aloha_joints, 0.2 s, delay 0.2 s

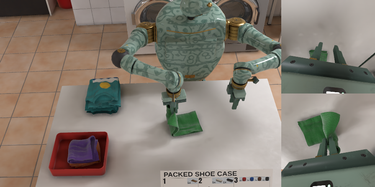R joints 117 26 -100 93 -111 103 23, 544 -104 120, 0 1 -100, 17 -98 -1, 8. L joints 109 40 -82 96 138 -119 13, 547 179 163, 1 -9 -100, 100 9 0, 36. Torso joints 208. Base. Camera 1751 -129 1455, -70 -8 -71, -3 100 -8
[1.910, 0.692, -1.423, 1.674, 2.401, -2.073, 0.220, 0.32, 2.045, 0.458, -1.739, 1.616, -1.933, 1.794, 0.400, 0.07, 0.208, 0.000, 0.000, 0.000]

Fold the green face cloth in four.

[1.909, 0.693, -1.423, 1.673, 2.401, -2.072, 0.219, 0.32, 2.040, 0.425, -1.748, 1.612, -1.946, 1.796, 0.426, 0.05, 0.208, 0.000, 0.000, 0.000]
